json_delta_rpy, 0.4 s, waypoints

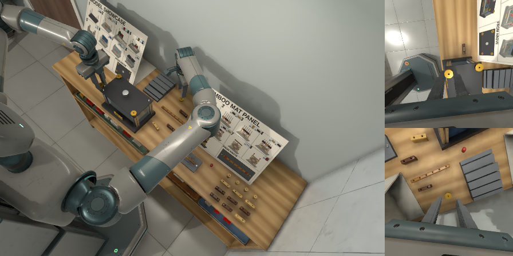R 731 -132 80, 0 0 -100, 65 76 0, 44. L 497 168 176, 0 0 -100, 99 -14 0, 24. Base. Camera 73 -467 1141, 42 15 -89, 50 -86 9

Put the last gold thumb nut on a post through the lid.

{"right": {"position": {"x": 0.5, "y": -0.9, "z": -38.2}, "rotation": {"roll": 0.1, "pitch": -0.2, "yaw": -0.1}}, "left": {"position": {"x": 0.4, "y": 1.2, "z": -7.7}, "rotation": {"roll": -0.1, "pitch": 0.0, "yaw": 1.3}, "grip": 0.15}}
